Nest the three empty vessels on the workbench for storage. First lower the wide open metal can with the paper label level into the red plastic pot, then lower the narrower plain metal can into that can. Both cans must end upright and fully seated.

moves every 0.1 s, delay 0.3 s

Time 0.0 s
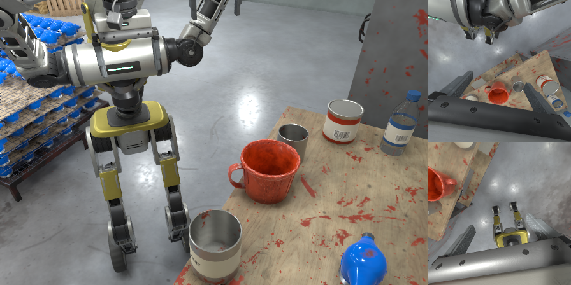C538 R453585429500600500405500470110e383548435 L503568478500600499596500530110e517548540

hold
L501500500500499500500
L504501500498497501500
L510502501496493502500
L517503501494487504500
L523505501492482506500
L528508500491478508500
L533511499490475510500e522529515
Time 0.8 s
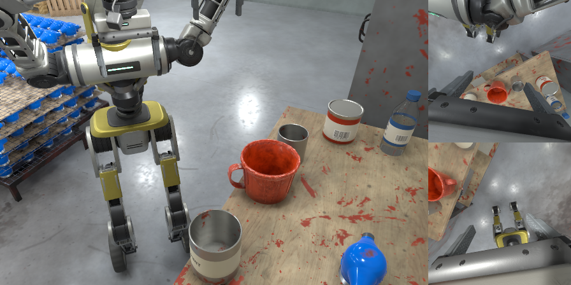C538 R453585429500600500405500470110e383548435 L505569478498600497594503534110e518550541

L536515497489472513500e525535514
L537520493489470516500e526540512
L536525489491469518500e527543508
L534529483493469520500e528546501
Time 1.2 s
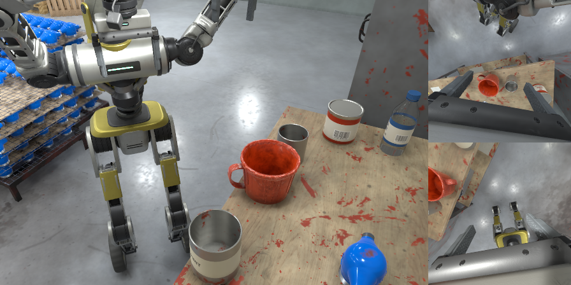C538 R453585429500600500405500470110e383548435 L516572478490598482577519560110e525559547

L529532475495471521500e528547494
L522534467497473522500e527547486
L513534460499475522500e525544479
L504532454500478522500e523542472
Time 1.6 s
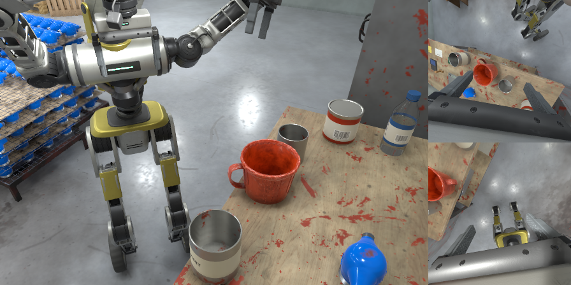C538 R453584429500600500405500470110e383548435 L530581474479591464542542581110e537578551

L494528449502481520500e521536464
L485524447503484518500e517530459
Re499500500 L477519447504486516500e513523457
L470514449504488514500e511516456
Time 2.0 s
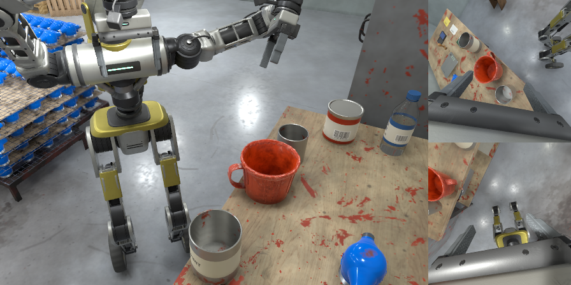C538 R453585429500600500405500470110e383548436 L538597457465579449488550586110e548597542

Re500500499 L465508452504491511500e506507456
L464507458504492508500e504502459
L465503464504493506500e501499463
Re499499499 L468502471503495505500e499497468
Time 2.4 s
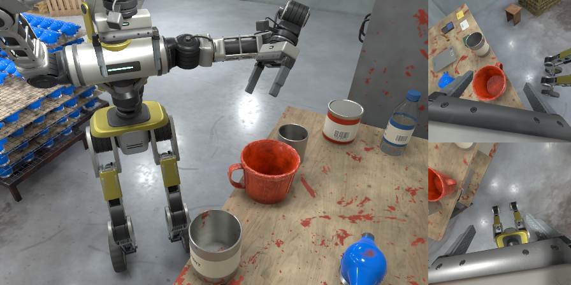C538 R453584429500600500405500470110e383548436 L528605434458572445459539583110e553607523

L472501477502496503500e499496474
Re500502500 L477501483501497502500e498495481
L483500488501498501500e498495487
L491500494
